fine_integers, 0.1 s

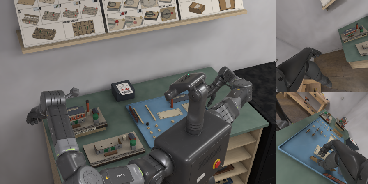R 324 -617 69, 3 6 -100, 36 93 7, 14, tips 15 32 124, 24 61 125, 7 61 125, -10 40 66, -22 39 60. L 381 394 502, 0 0 -100, -100 0 0, 96, tips 15 12 123, 21 -106 124, 4 -106 125, -13 -107 122, -28 -104 102. Base. Camera -587 888 1454, 56 -57 -60, -71 -71 1
32361,-61727,6897,5687,30746,1068,1390,1472,3224,12436,2390,6143,12522,688,6085,12534,-970,4001,6610,-2164,3850,5966,38087,39357,50169,22204,-22186,-21,9600,1504,1197,12309,2111,-10564,12424,401,-10618,12530,-1255,-10691,12154,-2815,-10436,10223,0,0,0

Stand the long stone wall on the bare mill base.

32340,-61458,5191,5686,30752,1072,1379,1470,3187,12436,2390,6204,12570,688,6091,12531,-971,4003,6591,-2136,3855,5894,38094,39363,50164,22200,-22182,-12,9600,1501,1196,12309,2112,-10563,12425,401,-10617,12531,-1257,-10692,12153,-2817,-10435,10224,3,-2,-1
